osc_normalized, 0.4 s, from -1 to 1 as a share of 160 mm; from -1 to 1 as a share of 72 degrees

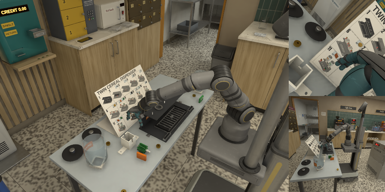R 516 260 139, -1 0 -100, 100 -1 -1, 78, tips 13 -6 105, 20 85 105, 6 84 106. Base. Camera -21 898 887, 49 -66 -57, -81 -59 -1

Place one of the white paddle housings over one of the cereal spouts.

[0.022, 0.181, -0.122, -0.001, -0.003, -0.001, -0.93, 0.000, 0.000, 0.000, 0.000, 0.000, 0.000, 0.000, 0.000, 0.000, 0.000, 0.000, 0.000]
